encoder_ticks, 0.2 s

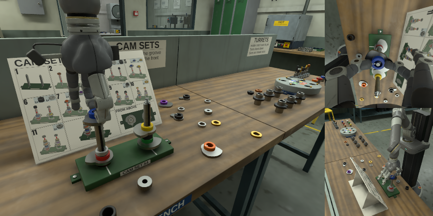R joints -15 42 32 76 -44 81 34, 583 368 165, -3 1 -100, 99 -16 -3, 29, tips 0 -29 157, 30 96 176, 0 23 159, -30 108 170. Torso joints 768. Camera 206 516 362, 65 -63 -43, -68 -73 3
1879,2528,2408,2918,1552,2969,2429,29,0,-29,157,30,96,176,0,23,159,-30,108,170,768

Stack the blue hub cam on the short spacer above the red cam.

1876,2533,2404,2932,1553,2941,2448,14,0,-15,151,30,96,176,0,2,148,-30,109,170,768
